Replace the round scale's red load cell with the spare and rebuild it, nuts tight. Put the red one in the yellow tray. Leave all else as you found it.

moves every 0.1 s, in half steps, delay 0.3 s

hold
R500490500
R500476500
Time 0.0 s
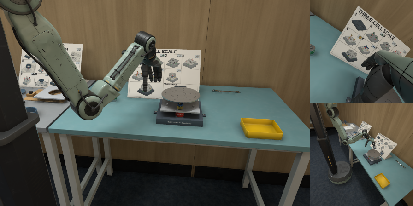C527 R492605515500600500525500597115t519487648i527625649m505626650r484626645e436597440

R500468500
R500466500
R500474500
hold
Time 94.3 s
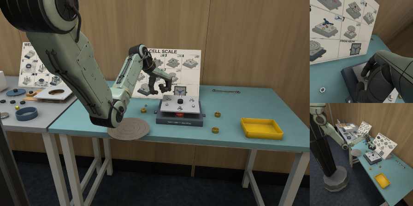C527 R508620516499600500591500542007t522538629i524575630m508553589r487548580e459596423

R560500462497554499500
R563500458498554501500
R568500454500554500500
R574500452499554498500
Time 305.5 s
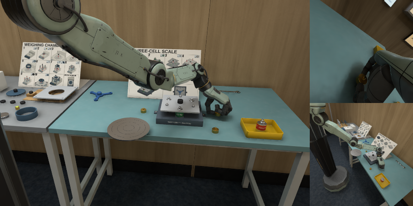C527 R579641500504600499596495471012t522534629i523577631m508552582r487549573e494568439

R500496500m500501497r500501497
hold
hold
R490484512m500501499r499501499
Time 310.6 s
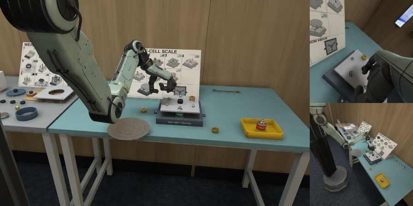C527 R509615509505600501600495503022t522527629i522585631m508552589r487548580e455595426

R469574497499488503500
R489558498500492500500
R498532501
R500510500501498502500
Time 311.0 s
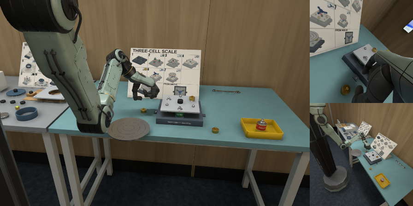C527 R489624508505600501598495518022t522527629i522585631m508552589r487548580e448601417

hold
hold
R498512507
R497526514
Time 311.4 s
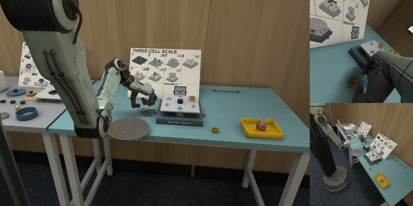C527 R486634508505600501597495523022t522527629i522585631m508552589r487548580e447602414

R496534512
R497534503t500501500i500498500
R499528498t500505500i501495500
R501518497
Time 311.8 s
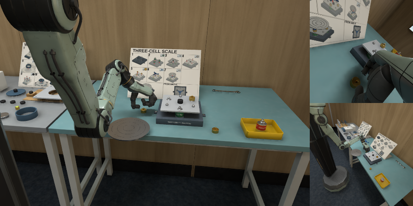C527 R486637509504600501597496523022t522527629i522585631m508552589r487548580e447602414

R502508499i501495500
Rt500502500i500495500
R500502500i500495500
Rt500498500i500499500
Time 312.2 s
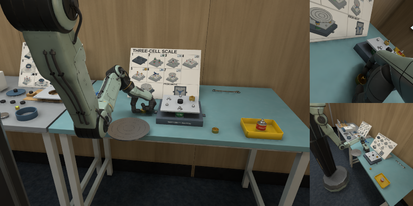C527 R485643510504600501597496523017t522531629i523581631m508552589r487548580e447602413

Rt501501499i501498498m500500499r500500499
Rt501504498i501495497m500500496r500500496
Rt501507498i501493497
R500498500m500500496r500500496
R500494500t500507498i501492497m500500496r500500497
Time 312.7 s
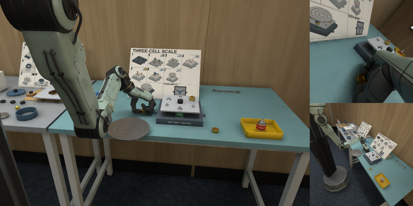C527 R485644510504600501597496523014t522531628i523578631m508552589r487548579e447602413

R500488500m500500496r500500497
R501478502i501491498m500500496r500500497
R501472502m500500496r500501497
R500472500
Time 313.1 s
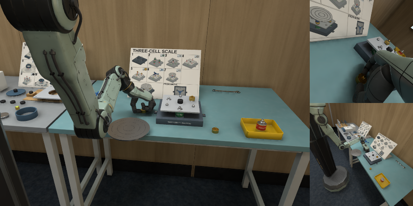C527 R485643510504600501597496523012t523534628i523577630m508552584r487548575e447602413

R499476498i502491496m500500497r500501497
R500484500
Rm500501498r500501498
hold
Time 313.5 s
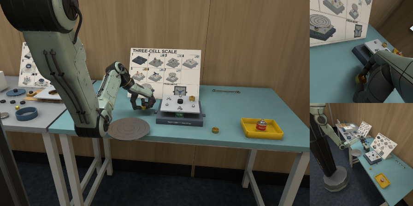C527 R485638510504600501597496523011t523534628i523577631m508552579r487549571e447602414

Rm500502498r500502499
R503498501
R512484510
R527468520
R546452530500498500500
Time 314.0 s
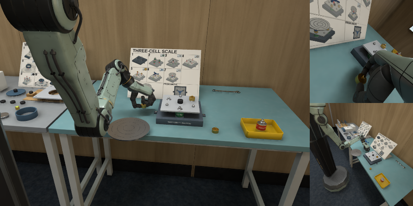C527 R485636510504600501597496523012t523534629i524577631m508553577r487550568e447602415

R559444535500494500500
R572440532500494500500
R581446522500496500500
R586466501500496500500
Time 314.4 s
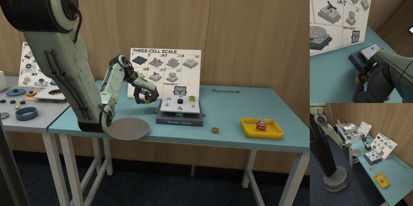C527 R490632513504600501597496523012t523534629i524577631m508554575r487552568e449599420

R583488481502494499500
R563508476
R538518483
R516516492
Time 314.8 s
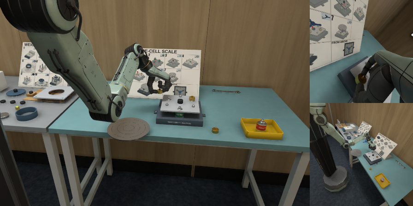C527 R509619518504600500596496528012t523534629i524577631m508554575r487552568e458594428

hold
hold
R500498500
hold
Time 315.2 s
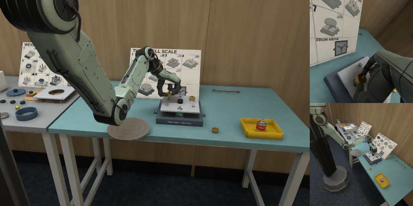C527 R518622514504600501596496529012t523534629i524577631m508554575r487552568e461595424

R501506497501500497500
R500516496503498497500
R500518496
R501514497502500499500
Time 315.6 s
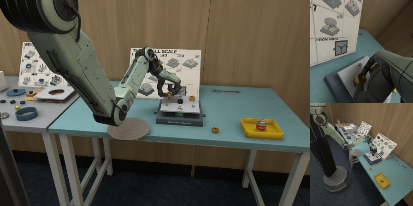C527 R518622514504600501596496529012t523534629i524577631m508554575r487552568e461595424

hold
R500502500
hold
hold
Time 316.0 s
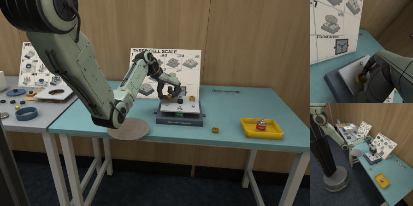C527 R519625514506600503595494530012t523534629i524577631m508554575r487552568e460597422

Rt500503499i501495498
Rt499500500i500499500
Rt500499500i500501500
hold
Rt500499499i500501499
Rt500498500
Rt500494502i499505500m500500501r500500501
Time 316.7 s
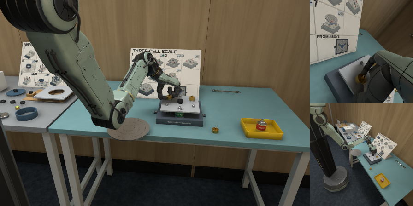C527 R519626514506600503595494530014t522533629i524578632m508554575r487552568e460597422

Rt500491501i499508499m500499506r500498505
Rt500495500i499506500m500499507r500497508
R500500500t500500499m500500507r500497508
Rm500500507r500499506
Rm500499506r500500504
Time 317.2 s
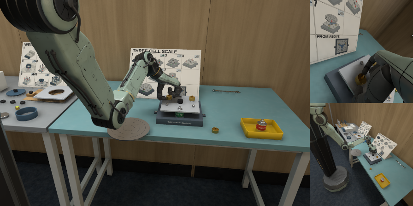C527 R519626514506600503595494530024t522525630i523585630m508554579r487550571e460597422

R500490500m500499505
R500474500
R511466489r500500501
R529470470
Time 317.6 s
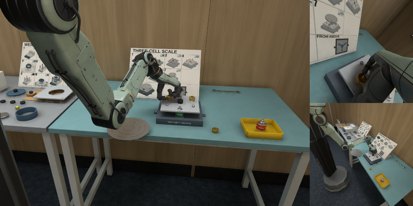C527 R519626514506600503595494530023t522527629i523586631m508553587r487549579e460597422

R549480449
R565490434498498501500
R574496424
R576500424498498501500
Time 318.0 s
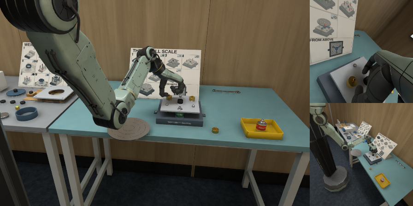C527 R522620511506600503595493530023t522527629i523586631m508553589r487549580e462597421

R574500424500498500500
R573500423500496500500
R574500424
R574500424498498501500
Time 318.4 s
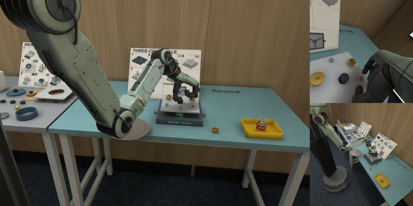C527 R537618495505600502595494531023t522527629i523586631m508553589r487549580e467600413

R574504424498498501500
R574510424
R566528432500498500500
R552554446
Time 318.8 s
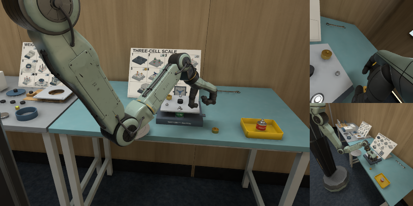C527 R555618476504600502594495534023t522527629i523586631m508553589r487549580e472601405

R535564463497498499500
R517560483
R505540496
R500518500
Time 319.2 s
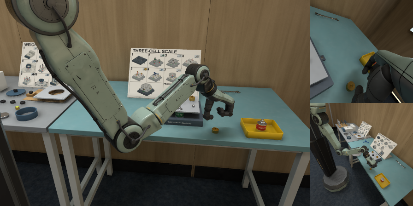C527 R567625463504600502593496535023t522527629i523586631m508553589r487549580e476602399

hold
hold
R494512511
R490526519
